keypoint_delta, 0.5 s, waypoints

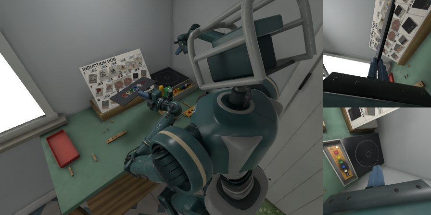R 93 438 1041, -40 78 48, -49 -63 61, 0. L -124 491 661, -81 0 59, -1 100 0, 4. Base. Camera 1488, -2 67 75, 100 3 0

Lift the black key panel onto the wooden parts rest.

R563500504508500506510500508 L500500500500494499500503499 B507509544
